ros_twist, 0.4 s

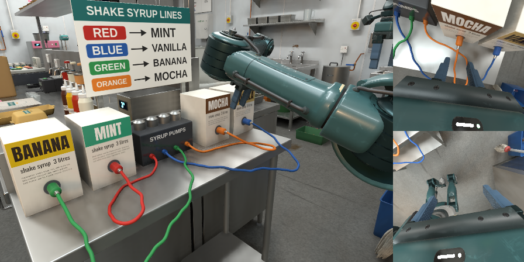R 288 -271 305, 0 0 -100, 0 -100 0, 110. L 557 89 175, 38 7 -92, 19 -98 1, 40. Base. Camera -103 660 390, 80 -49 -34, -52 -85 -2

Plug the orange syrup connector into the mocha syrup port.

finished: true
